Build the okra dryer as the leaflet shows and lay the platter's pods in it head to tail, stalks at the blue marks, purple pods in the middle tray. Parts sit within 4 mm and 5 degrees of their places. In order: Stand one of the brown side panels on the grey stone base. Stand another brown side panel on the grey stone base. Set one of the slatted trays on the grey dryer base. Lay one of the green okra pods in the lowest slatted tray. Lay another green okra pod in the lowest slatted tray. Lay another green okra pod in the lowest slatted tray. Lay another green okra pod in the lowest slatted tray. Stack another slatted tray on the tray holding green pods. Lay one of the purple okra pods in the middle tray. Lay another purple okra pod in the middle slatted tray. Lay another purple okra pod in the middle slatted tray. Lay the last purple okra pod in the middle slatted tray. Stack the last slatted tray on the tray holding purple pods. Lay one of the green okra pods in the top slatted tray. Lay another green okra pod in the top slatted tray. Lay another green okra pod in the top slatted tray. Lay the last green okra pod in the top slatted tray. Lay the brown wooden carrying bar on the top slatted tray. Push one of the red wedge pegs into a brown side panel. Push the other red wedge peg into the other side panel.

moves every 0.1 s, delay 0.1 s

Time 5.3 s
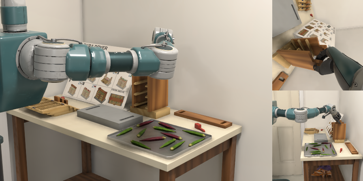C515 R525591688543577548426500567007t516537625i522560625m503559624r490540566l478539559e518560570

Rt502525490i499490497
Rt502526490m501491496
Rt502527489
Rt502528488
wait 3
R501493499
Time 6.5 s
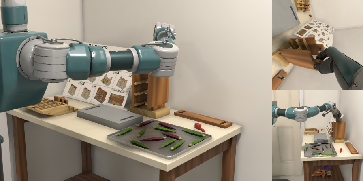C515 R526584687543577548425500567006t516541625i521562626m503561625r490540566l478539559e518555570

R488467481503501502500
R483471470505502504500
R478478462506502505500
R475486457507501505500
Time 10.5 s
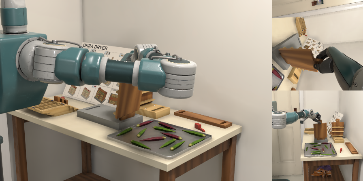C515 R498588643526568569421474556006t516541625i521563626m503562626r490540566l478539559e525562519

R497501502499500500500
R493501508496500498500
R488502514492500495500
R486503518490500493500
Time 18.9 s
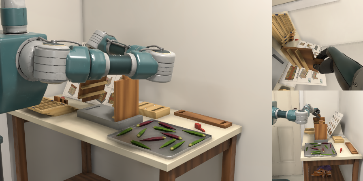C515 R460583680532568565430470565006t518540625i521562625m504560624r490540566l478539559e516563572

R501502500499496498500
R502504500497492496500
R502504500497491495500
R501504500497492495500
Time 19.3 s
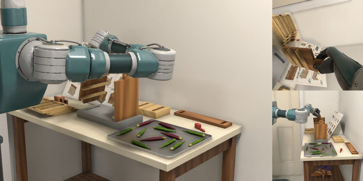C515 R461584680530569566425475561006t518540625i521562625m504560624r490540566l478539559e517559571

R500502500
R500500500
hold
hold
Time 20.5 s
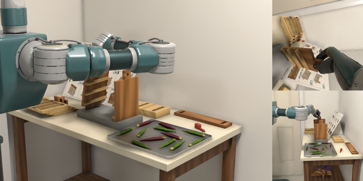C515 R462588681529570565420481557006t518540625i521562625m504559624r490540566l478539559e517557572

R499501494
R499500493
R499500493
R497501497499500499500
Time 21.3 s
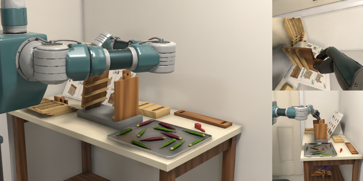C515 R461589679531571563420484557006t518540625i521562625m504559624r490540566l478539559e517555572

hold
hold
R494501507495500497500
R489502515491500495500
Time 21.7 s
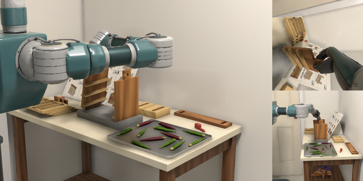C515 R461589680532573561419488558006t518540625i521562625m504559624r490540566l478539559e515551576

R485502519489499494500
R486504517489499494500
R487506515490499494500
R488507514491500495500
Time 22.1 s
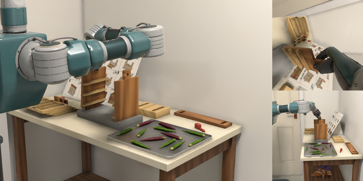C515 R457589687538577551419501558006t518540625i521562625m503559624r490540566l478539559e508545585

R492508509494500497500
R496509503
R499507499
hold
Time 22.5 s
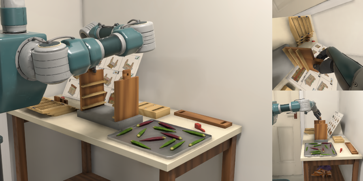C515 R454592691541580544419510557006t517540625i521562625m503559624r490540566l478539559e502544592

R498505498
hold
Rt498505498i500491497m501491496
Rt499502499i500497499m500497499
Rt500501500i500501500m500501500
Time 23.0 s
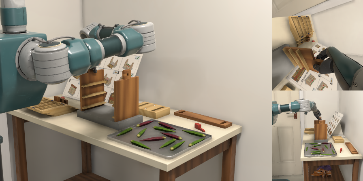C515 R454593691541580544419510557008t516537625i521561625m504558624r490540566l478539559e502544592

Rt501502499i500503500m500503500
Rt501501499i500503500m500503500
Rt501499499i500503500m500503500
Rt501494500i500506501m500506501
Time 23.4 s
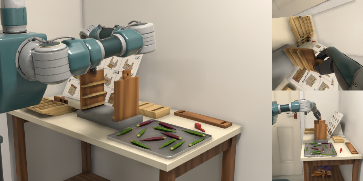C515 R454594691541580544419510557011t517537625i521565625m503562624r490540566l478539559e502545592

Rt499486500i501510500m501511501
Ri502507500m502508501
R500500500t499493500i502502500
Rt499498500i501497500m502499500
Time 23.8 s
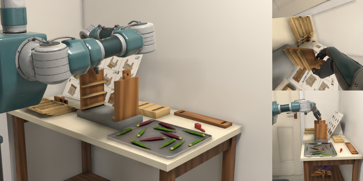C515 R454594691541580544419510557033t516524625i523573625m505571625r490540566l478539559e502545592

hold
hold
R499484499t500505500i500495500m500495500
R499467499t500502500i500497500m500498500
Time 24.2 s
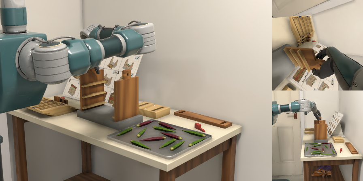C515 R455592691541580544419510557029t515525625i523569625m506569625r490540566l478539559e502544591

R499456495500504500500t500510498i500496499m500496499r500500499e497474497
R499459489499509500500t501519494i499492497m500492497r500500497l501500497e496469495
R500473479497519501500t500502499i500499500m500499500r499500500l501500500e497473494
R501491469495529503500t500504499i500497500m500498500r500500499l500500499e497477494
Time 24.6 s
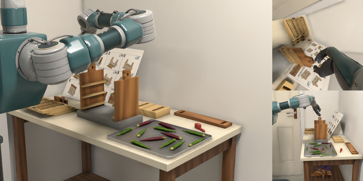C515 R455577688545580540424510564009t516538621i523562624m506562623r490540564l479539558e502535590

R503508462495536505500t499490503i501503502m500503502r500500502l500500502
R505520459495539506500
R507532458495539508500
R508538459495538509500e503507500
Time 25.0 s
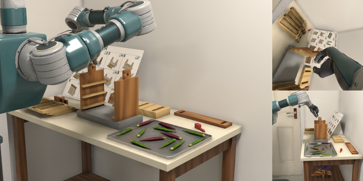C515 R457584668549587505471512595021t515529624i524565626m506565625r490540566l479539560e501529588

R508536465496533509500
R507528474497526508500
R503517485498515505500
hold
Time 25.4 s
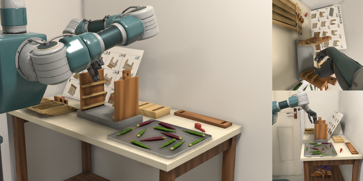C515 R460595656537592485506514599021t515529624i524565626m506565625r490540566l479539560e503533587

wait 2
R499500500
hold
R499498500
R499491500e500492500
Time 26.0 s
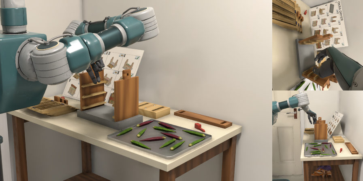C515 R460596656537591484507515599021t515529624i524565626m506565625r490540566l479539560e503533587

R499482500e500483500
R499476500e500477499
R498475499e500479499
R499478500e501481499
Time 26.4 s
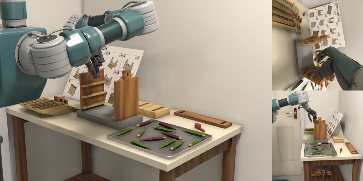C515 R460588656537591484507514599021t515529624i524565626m506565625r490540566l479539560e503524587

R499480500e501482500
R499480500e500481500
R498482500e500482500
R498486500e500484501
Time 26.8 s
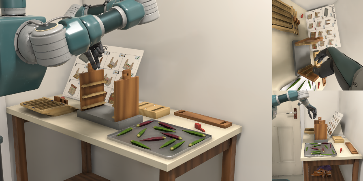C515 R460579656537591484507514599021t515529624i524565626m506565625r490540566l479539560e503516587

R499493499e501490501
hold
hold
R498499500
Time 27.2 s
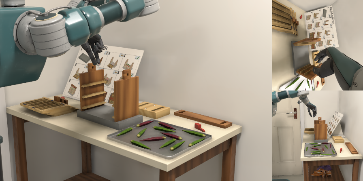C515 R460577656537591484507515599021t515529624i524565626m506565625r490540566l479539560e503514587

hold
hold
B500500505
B501499515
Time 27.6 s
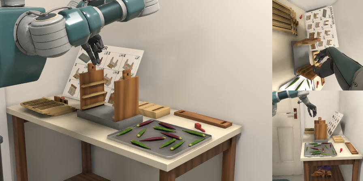C515 R460577656537591484507515599021t515529624i524565626m506565625r490540566l479539560e503514587

B501499527
B502499539
B502499549
B503498559
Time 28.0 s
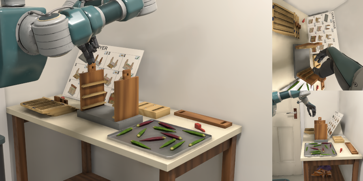C515 R453576660538592487500514599021t515529624i524565626m506565625r490540566l479539560e501514594

B503498566
B504497573
B504497577
B504497580
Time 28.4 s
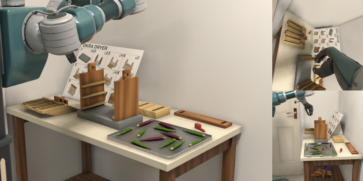C515 R430576669540591495479515597021t515529624i524565626m506565625r490540566l479539560e489514618

B504498581
B504498581
B504498578
B504498574
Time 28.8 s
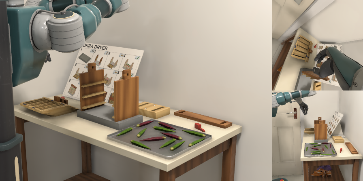C515 R403577673540591505456515589021t515529624i524565626m506565625r490540566l479539560e473514637

B504498568
B503498561
B502498551
B502498541
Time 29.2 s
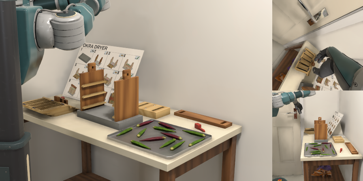C515 R381577672539591512440515579021t515529624i524565626m506565625r490540566l479539560e457514649

B501499530
B501499519
hold
hold
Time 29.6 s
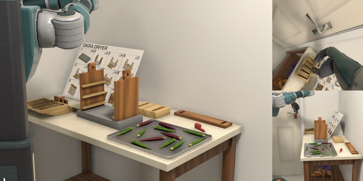C515 R372576670538591515434515574021t515529624i524565626m506565625r490540566l479539560e451514653

hold
hold
hold
R509508511498512502500
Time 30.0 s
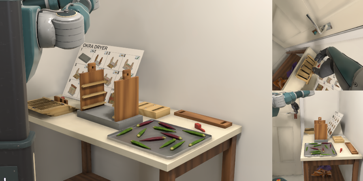C515 R373576670537591515434514574021t515529624i524565626m506565625r490540566l479539560e452514653

R519516524496524504500
R527523533495532506500
R530525536495536507500e511520503
R532526536496537508500e513520502
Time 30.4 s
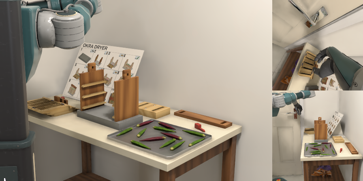C515 R381584680534594497463516591021t515529624i524565626m506565625r490540566l479539560e456521654

R532525536497537509500e514520501
R532525536499537509500
R533527537500537509500
R533530536501537509500
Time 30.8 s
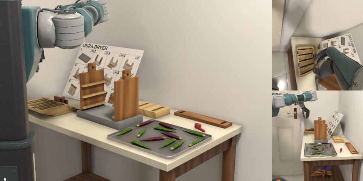C515 R394595695514597480513518597021t515529624i524565626m506565625r490540566l479539560e462530654

R532534536502537509500
R530539533503535508500e503525499
R527543529503531507500
R518538520503521505500
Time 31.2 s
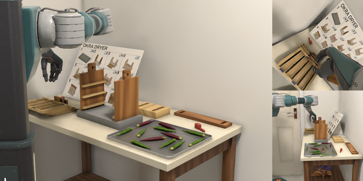C515 R407610710491598481558521579021t515529624i524565626m506565625r490540566l479539560e464541654

R509530510502512502500
R503515503
R500505500501501500500
R499499499501500500500
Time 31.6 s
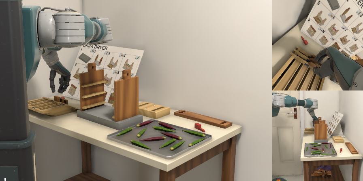C515 R411621714485598484569521569021t515529624i524565626m506565625r490540566l479539560e463546653

hold
R499501499
R498509498
R497516497
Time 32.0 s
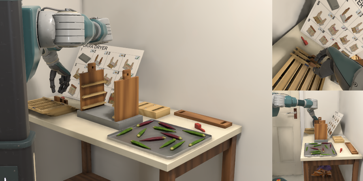C515 R411621714485598485569521569021t515529624i524565626m506565625r490540566l479539560e463546653

R495516495
R493511494
R494509494
R495509495
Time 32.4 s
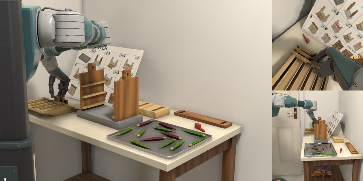C515 R409627713485598485569521569022t515529624i524565626m506565625r490540566l479539560e461550653

Re497501500
R499505498
Rm500504502
hold
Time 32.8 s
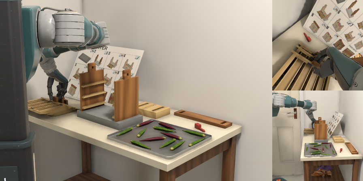C515 R408628712486598486569520569020t515529624i524565626m506562624r490540566l479539560e460550653

Rt501507500i497495500m498499501
Rt501510500i498492499
R500503497499500500500t501511500i498491498m499500501
R500503497t501509499i499490497
Rt501514497i499490496
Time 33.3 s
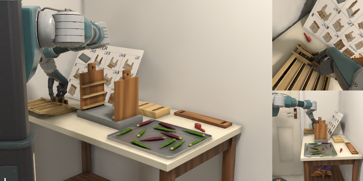C515 R408629712486598485569520569009t515535625i521559625m505560624r490540566l479539560e460550653

Rt502519494
Rt501520494
Rt501520494
R500503498t500519493
Rt500517494m500500501
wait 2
R501492498
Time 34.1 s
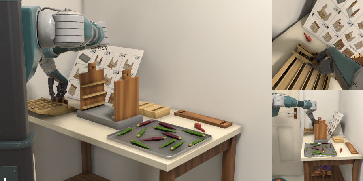C515 R408629712486598485569520569007t515538625i521560625m505561625r490540566l479539560e460550653

R501481497499498500500
R500471492500493500500t498504498
R499470483500486500500t500505497
R498476476500480501500t500504497m499497500e525483496
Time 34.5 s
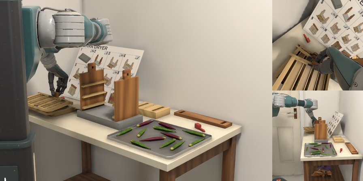C515 R408619709488598484562520576009t512535625i521557624m505562626r490540566l479539560e466545653

R498485472500476500500t501509496i499493498e526487494
R499491471500475500500t503516494i500495498m499497500e525491493
R499494471500475500500t505522493e525492492
R499495471500474500500
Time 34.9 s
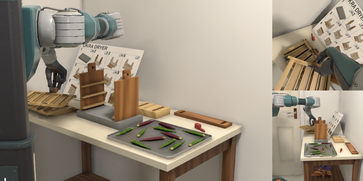C515 R408615699493598481536520591009t512535624i521557624m503562627r490540566l479539560e474541651

R498495470500474500500
R499496470500475500500t501507499m500497499
R500497471500475500500t502509499m499497500
R500498471499475500500t502513498m499498500e518495491
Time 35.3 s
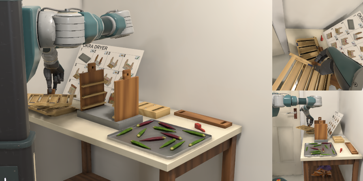C515 R408614686500598480500520598009t513537625i522559625m503563627r490540566l479539560e483539647

R500498471499475500500t504518495e517494491
R500498471500474500500t504519494e515495491
R501499472500474500500t502514495
R501500472500475500500
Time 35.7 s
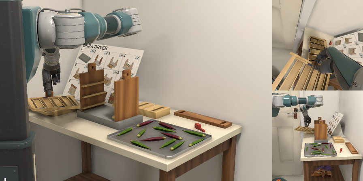C515 R409613673508598482460520590008t514539625i522560625m502564628r490540566l479539560e492536642

R502501472500475499500
R502501472500475499500
R502501473500475500500
R502501473499475500500
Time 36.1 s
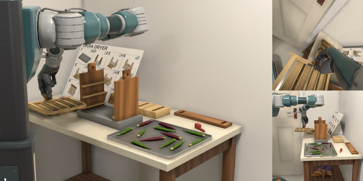C515 R410613662514598487431520569009t514538625i522560625m502564628r490540566l479539560e498536639

R503502473499475500500
R503502472500474500500
R504502472500474500500
R504501473500475500500
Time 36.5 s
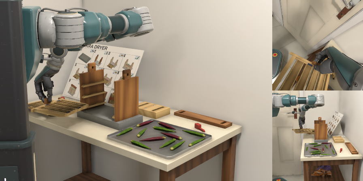C515 R412614651518598493410519539009t514538625i522560625m502564628r490540566l479539560e502535635

R505501474499475499500
R506502475499474499500e503490497
R507502476500474500500e502489497
R509502478500475500500
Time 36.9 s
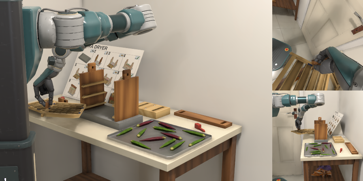C515 R415615641519598499402519504009t514538625i522560625m502564628r490540566l479539560e504532634

R511503480500475499500
R513503482500474499500
R514502484500474500500
R515503487500475500500
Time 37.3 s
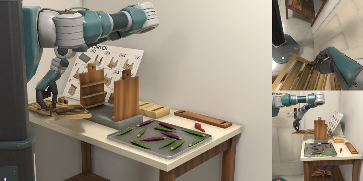C515 R420616634518598506407519468009t514538625i522560625m502564628r490540566l479539560e506532631

R518504488500475499500
R520505491500474499500
R523505494500475499500
R523506501500481499500e507499492
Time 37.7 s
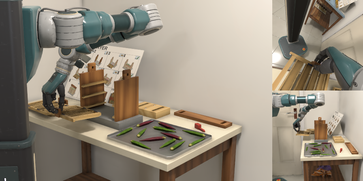C515 R429618631515598512424519437009t514538625i522560625m502564628r490540566l479539560e510533628

R521507507500487499500
R512505507500493499500
R504501502
hold
